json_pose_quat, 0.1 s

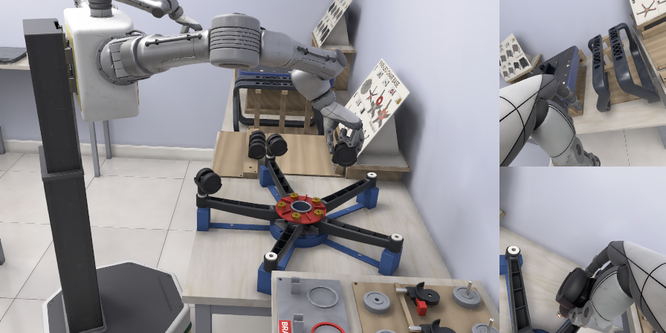R 609 -484 1042, 2 -2 -100, 80 -60 3, 29, tips 14 21 134, 17 83 135, 7 48 68, -11 46 60. L 486 520 1093, 0 0 -100, -100 0 0, 53, tips 11 -4 134, 17 -98 136, 7 -47 80, -11 -44 71. Base. Camera -138 -1511 1620, 36 81 -46, 92 -39 4
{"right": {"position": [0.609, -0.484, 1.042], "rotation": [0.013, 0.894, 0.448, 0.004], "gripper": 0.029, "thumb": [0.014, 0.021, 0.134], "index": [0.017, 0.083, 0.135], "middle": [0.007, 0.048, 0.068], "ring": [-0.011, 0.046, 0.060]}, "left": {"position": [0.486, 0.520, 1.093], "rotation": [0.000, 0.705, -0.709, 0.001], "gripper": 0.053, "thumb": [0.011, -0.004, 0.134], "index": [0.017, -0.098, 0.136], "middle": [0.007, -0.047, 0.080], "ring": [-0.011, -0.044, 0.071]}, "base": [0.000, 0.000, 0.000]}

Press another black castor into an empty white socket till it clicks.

{"right": {"position": [0.620, -0.539, 1.042], "rotation": [0.010, 0.902, 0.431, 0.004], "gripper": 0.014, "thumb": [0.018, 0.060, 0.121], "index": [0.021, 0.045, 0.123]}, "left": {"thumb": [0.010, -0.004, 0.134]}}
